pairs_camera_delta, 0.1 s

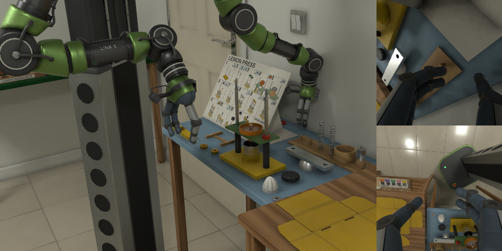R -12 20 1178, 7 93 37, -60 -26 76, 60, tips 0 -39 145, 12 37 146, -12 38 147. L 433 -13 1738, -18 98 -2, 37 8 92, 54, tips 0 75 146, 12 4 138, -12 4 138. Base. Camera 732, -7 -93 -37

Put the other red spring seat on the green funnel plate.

R: position x=+0 y=+0 z=+0 grip=+1 thumb thumb_x=+0 thumb_y=-1 thumb_z=+0 index index_x=+0 index_y=+0 index_z=+0 middle middle_x=+0 middle_y=+0 middle_z=+0 | L: position x=-11 y=-4 z=+30 rotation rx=-1.7 ry=-1.7 rz=-2.3 grip=-1 thumb thumb_x=+0 thumb_y=+0 thumb_z=+0 index index_x=+0 index_y=+0 index_z=+0 middle middle_x=+0 middle_y=-1 middle_z=+0 | base forward=+0 left=+0 turn_left=+0.0
